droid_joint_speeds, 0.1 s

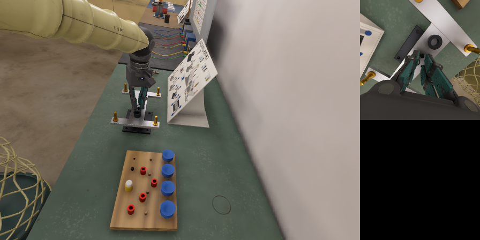R joints 123 17 56 93 -57 -69 -46, 755 34 957, -1 0 -100, -96 -29 1, 16. Torso joints 537. Camera 762 -584 1390, 21 75 -62, 98 -13 17

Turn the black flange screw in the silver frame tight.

[-0.19, 0.15, 0.30, 0.05, -0.23, -0.24, -1.92, 0.86, -0.002]
